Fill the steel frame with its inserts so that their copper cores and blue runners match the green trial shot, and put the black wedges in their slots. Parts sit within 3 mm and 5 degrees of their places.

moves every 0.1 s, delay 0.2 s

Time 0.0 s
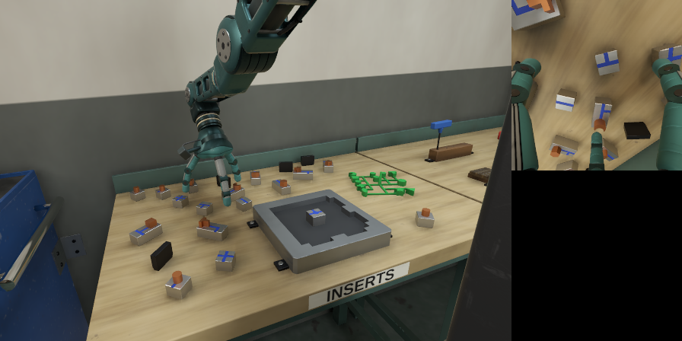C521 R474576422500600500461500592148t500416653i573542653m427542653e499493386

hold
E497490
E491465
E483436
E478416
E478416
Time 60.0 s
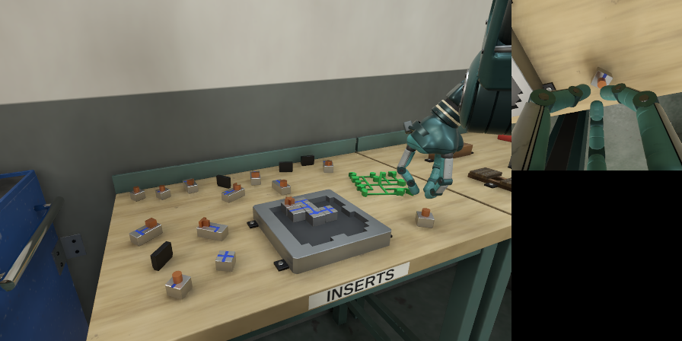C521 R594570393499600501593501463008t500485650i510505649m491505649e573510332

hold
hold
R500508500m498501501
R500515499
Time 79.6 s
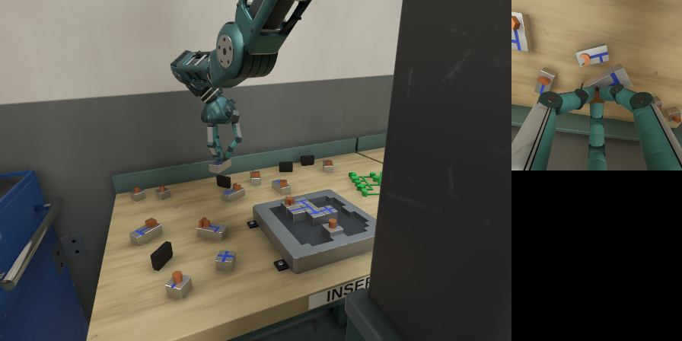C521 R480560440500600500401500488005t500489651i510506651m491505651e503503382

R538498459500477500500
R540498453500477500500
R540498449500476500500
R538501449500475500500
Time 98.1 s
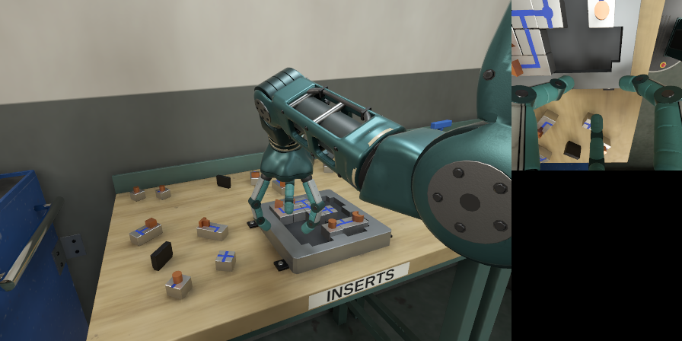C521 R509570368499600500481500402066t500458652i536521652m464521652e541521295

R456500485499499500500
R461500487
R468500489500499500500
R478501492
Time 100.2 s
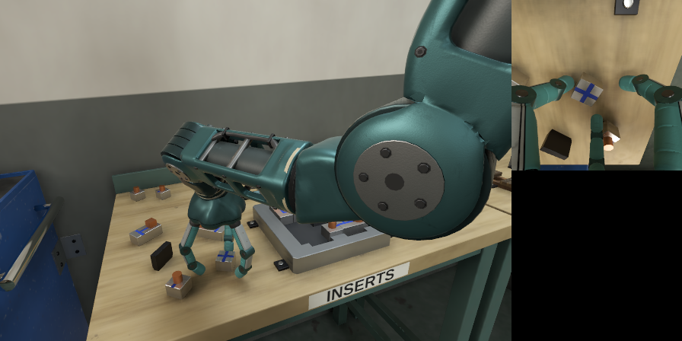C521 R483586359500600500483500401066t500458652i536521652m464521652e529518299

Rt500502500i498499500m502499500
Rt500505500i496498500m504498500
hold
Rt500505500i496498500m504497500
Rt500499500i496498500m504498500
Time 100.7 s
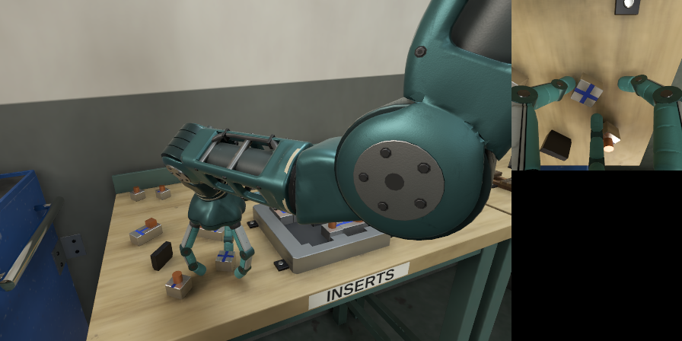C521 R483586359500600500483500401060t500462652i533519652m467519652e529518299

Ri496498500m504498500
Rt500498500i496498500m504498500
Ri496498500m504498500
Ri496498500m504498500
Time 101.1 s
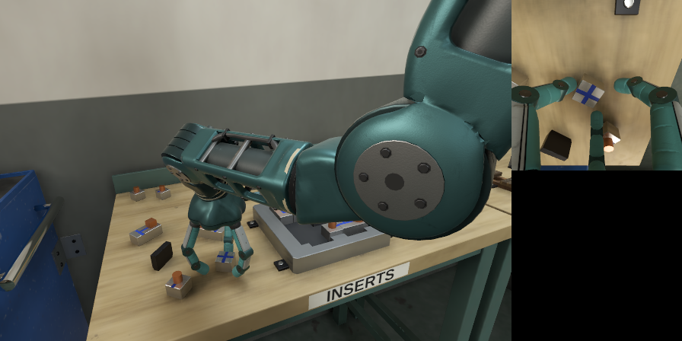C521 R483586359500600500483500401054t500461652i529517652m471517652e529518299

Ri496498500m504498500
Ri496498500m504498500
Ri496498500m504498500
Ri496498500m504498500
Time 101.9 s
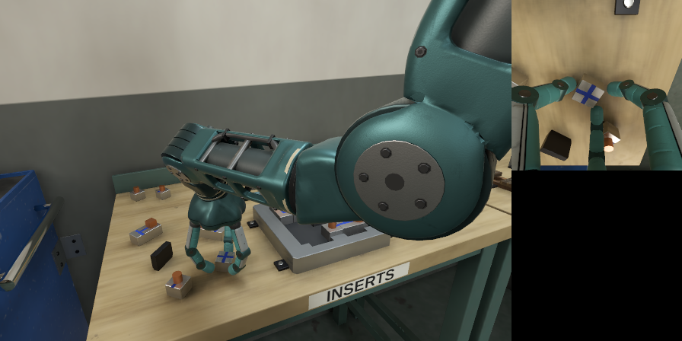C521 R483586359500600500483500401040t500461652i520512652m480512652e529518299

Ri496498500m504497500
Ri496498500m504497500
Ri499500500m505497500
Ri501501500m505497500
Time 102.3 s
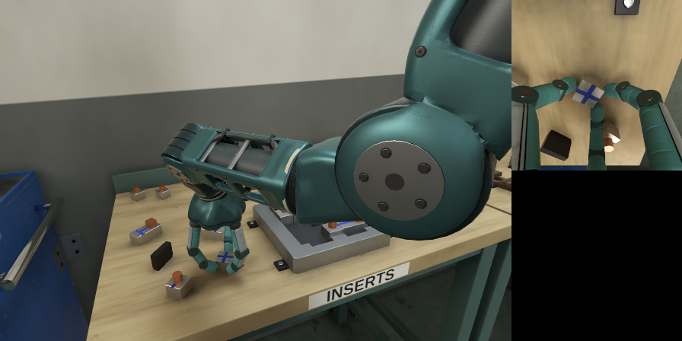C521 R483586359500600500483500401034t500461652i516509653m484509653e529518299

Rt500501500i499499499m502499499
Rt500506499i493496497m506497496
Rt500510497i488493494m510494493
Rt500512497i487492493m512493493
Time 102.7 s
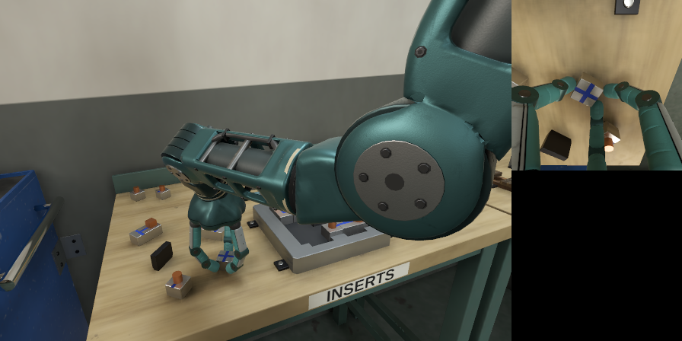C521 R483586359500600500483500401030t500462652i515508652m487507652e529518299

Ri490494495
Rt500512497i491495496
hold
Ri493496496
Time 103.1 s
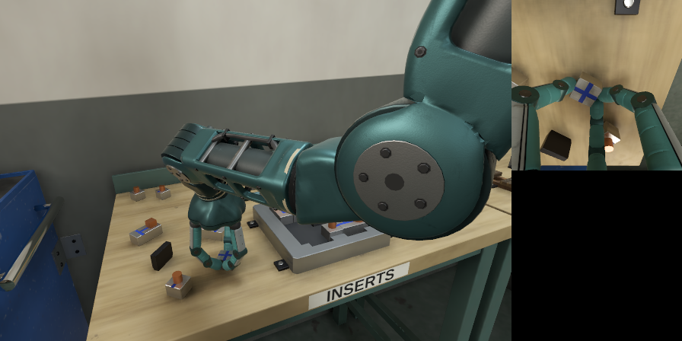C521 R483586359500600500483500401022t500462653i508505649m492505650e529518299

hold
hold
R500491500
R501479501500501500500
R506463504500505500500
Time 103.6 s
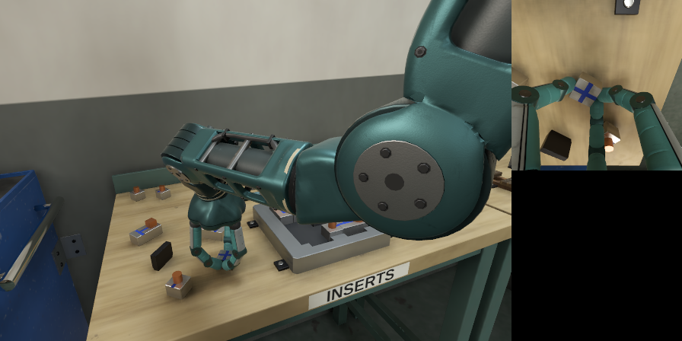C521 R483584359500600500483500401022t500461653i508505649m492505649e530519299

R515453508500511500500
R531460516500523500500
R546474524500534500500
R554487529499540500500
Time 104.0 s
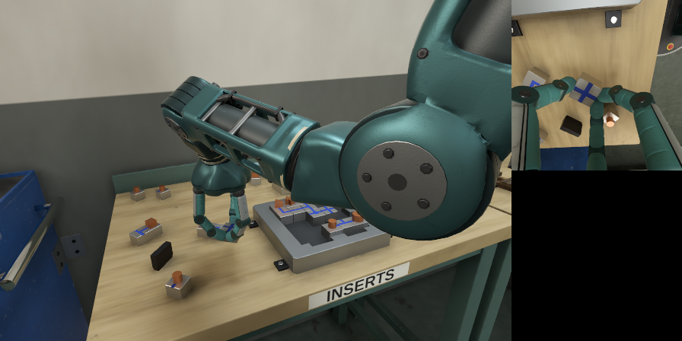C521 R490568363500600500465500406022t500461653i508505649m492505649e531519300

R555496531499542499500
R553502529500542499500
R548506526501538499500
R533511517500525499500
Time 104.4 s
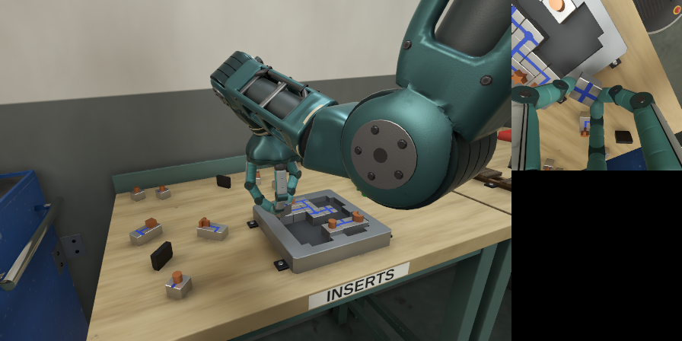C521 R514565375499600500417499444022t500461653i508505649m492505649e534517309

R516514508500511499500
R505510503501504499500
hold
hold
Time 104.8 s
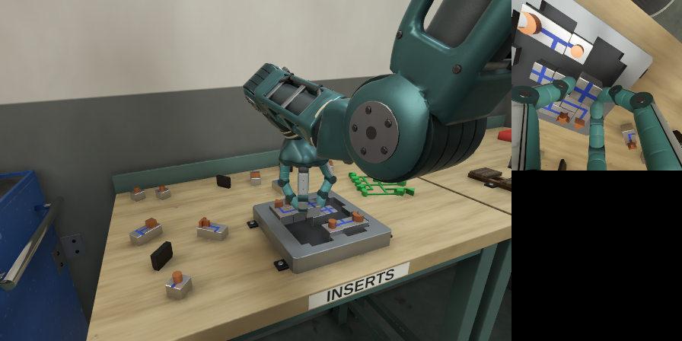C521 R523570379500600500406500465022t500461653i508505649m492505649e535515314

hold
R499504499500500497500
R498508498500499494500
R497509499500499495500
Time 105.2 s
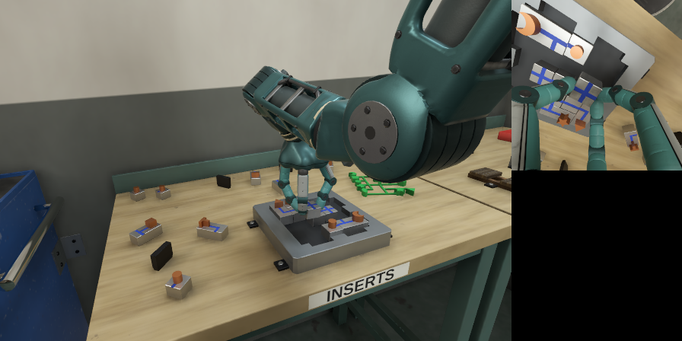C521 R523571379502600500406502466022t500461653i508505649m492505649e535515314

R499508500
R500507499
R500505499
R501504500
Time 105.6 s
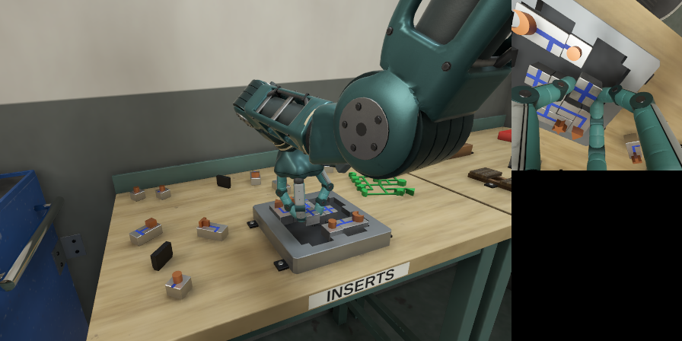C521 R522575379506600500407506465022t500461653i508505649m492505649e533514314

R502505501
R502508501
R501511501
R500510500
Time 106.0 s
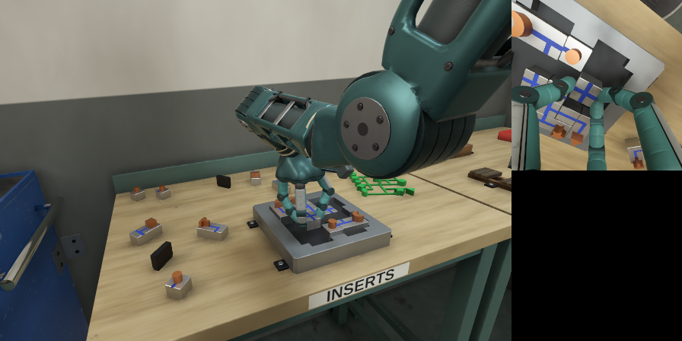C521 R523577379506600500407506465022t500461653i508505649m492505649e533514315

R500506500
R500502500
hold
hold
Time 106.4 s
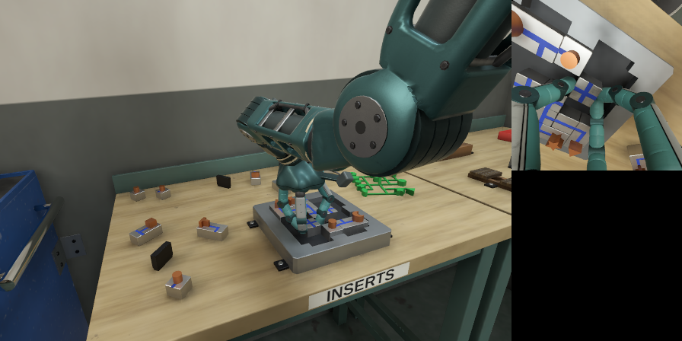C521 R523581379506600500407506465022t500461653i508505649m492505649e533514315

hold
Rt500510497i495496497m505496497
Rt500503499i498499499m502499499
Rt500499500i501500500m499500500
Rt500499500i501501500m499501500
Rt500499500i502501500m498501500
Rt500499500i502501500m498501500
R500498500i502501500m498501500
R500483500
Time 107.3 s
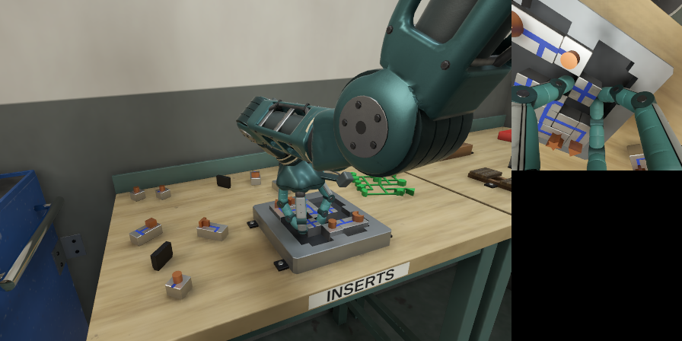C521 R523581379506600500407506465026t500458653i510506649m490506650e533514315

R500469500
R497474498500499500500i503502501m497502501
R492487495500497500500t500502500i510506502m490506502
R482496489499492501500t500503499i514508502m486508502
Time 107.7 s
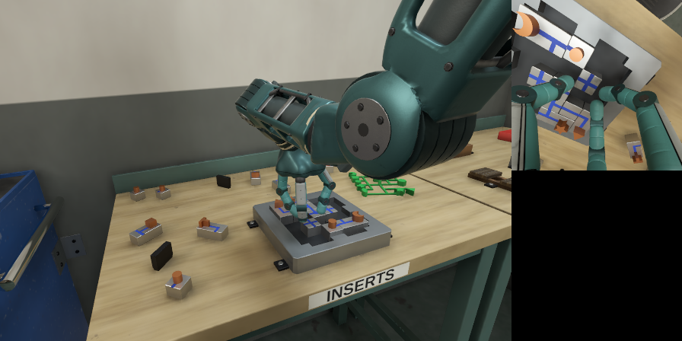C521 R523571379506600500407506464029t500458653i511507650m489506650e533515314

R471499483499488501500t500503500i502501502m498501502
R462500479499484501500t500507500i498499501m502499501
R457500476499482501500t500512500i497498501m503498501
R456500474499481501500t500512500i497498500m503498500
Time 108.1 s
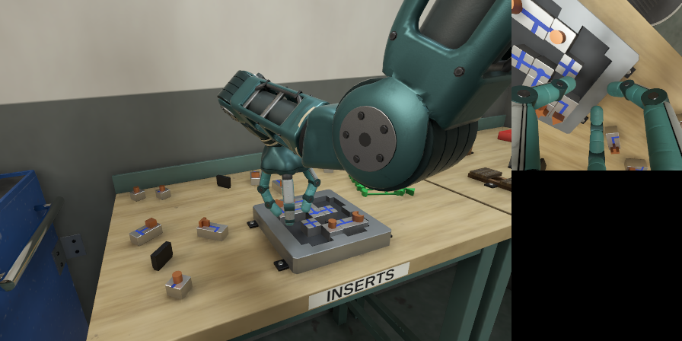C521 R511570373505600500414504449038t500462653i519511652m481511652e531516309

R456500474499481502500t500512500
R456500475499481502500t500512500
R456500475499481502500t500503499i495497498m505497498
R456500475499482502500t500501500i499500500m501500500
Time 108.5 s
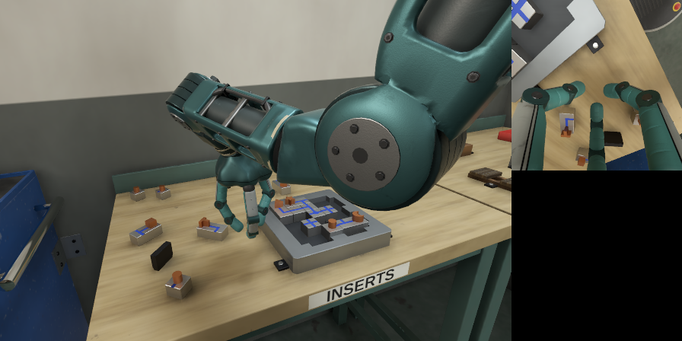C521 R491570362503600500432502426023t500477653i516509652m484509652e526516304

R457500475499483501500t500501500i499500500m501500500
R460500478499484501500t500507498i496498498m504497498
R466500481499487502500t500502500i501501501m499501501
R477501487500491502500t500501500i499499500m501500500
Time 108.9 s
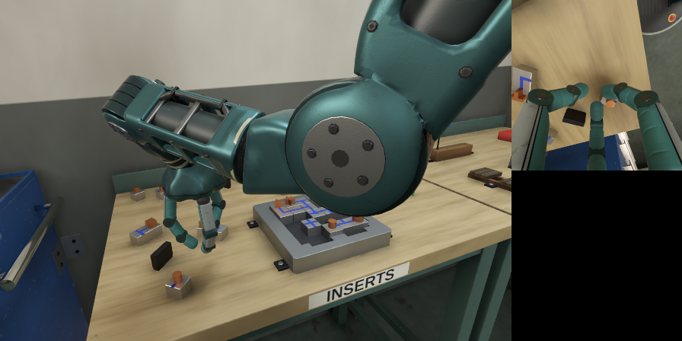C521 R472570352502600500454501411017t500481652i514508652m486508652e519514301

R487501492500495501500t500499501i503502501m497502501
R495501496i502501501
R498500500500499501500
hold
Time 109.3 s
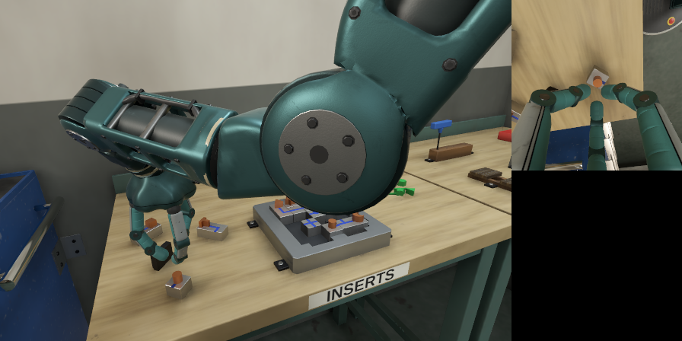C521 R465571348501600500462500408018t500482652i515508652m486508652e516513300

hold
R501507500
R502515499
R502518499
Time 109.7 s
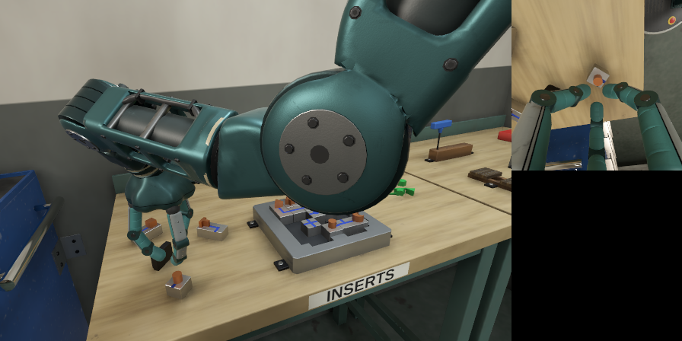C521 R464572348500600500463500407019t500482652i515509653m485509652e516513300

R501517500
R500514500
R500511500
R500507500
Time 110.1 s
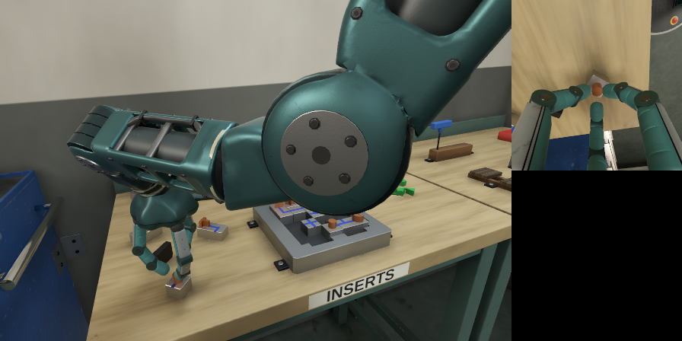C521 R465579348500600500463500407019t500482652i515509653m485509652e516513300

R501505500
hold
hold
Rt500502500i497498499m502499500
